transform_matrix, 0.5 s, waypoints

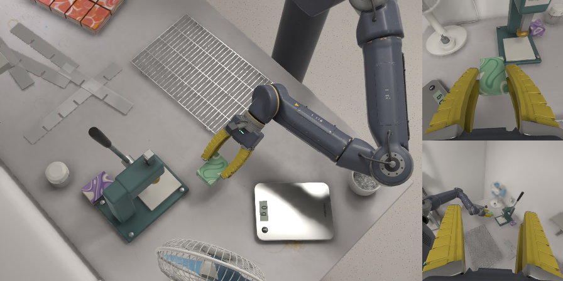R 407 -120 647, 31 91 -28, 95 -31 3, 110. L 578 349 101, 81 19 -56, 23 -97 0, 53. Camera 899 764 1488, -23 -32 -92, -85 52 3
right matrix: 0.055 0.950 0.307 0.407 0.275 -0.310 0.910 -0.120 0.960 0.034 -0.278 0.647; gripper: 0.110
left matrix: 0.541 0.227 0.810 0.578 0.126 -0.974 0.189 0.349 0.832 0.000 -0.555 0.101; gripper: 0.053

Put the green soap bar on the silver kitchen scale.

right matrix: 0.056 0.950 0.307 0.406 0.276 -0.310 0.910 -0.120 0.960 0.034 -0.279 0.647
left matrix: 0.535 0.288 0.794 0.462 0.162 -0.958 0.238 0.503 0.829 0.002 -0.559 0.094; gripper: 0.044
